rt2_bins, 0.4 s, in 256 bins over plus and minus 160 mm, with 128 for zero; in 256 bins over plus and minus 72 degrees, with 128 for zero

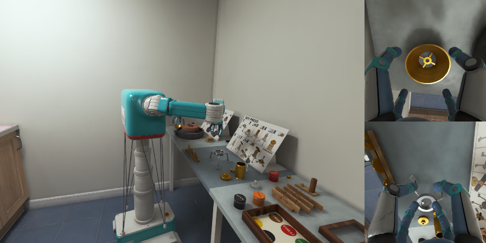R 458 -271 165, 0 -1 -100, 44 -90 0, 40, tips 0 -27 123, 27 0 123, 0 27 123, -27 0 123. L 488 479 64, 1 0 -100, 71 -71 1, 106, tips 0 60 123, 60 0 123, 0 -59 123, -59 0 123. Base. Camera -238 -1237 532, 40 89 -23, 91 -41 2

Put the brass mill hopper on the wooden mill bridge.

0 128 128 128 128 128 128 175 128 128 128 128 128 128 128 128 128 128 128 128 128 124 106 128 128 128 41 128 128 128 128 128 128 128 128 128 128 128 128 128 128 128
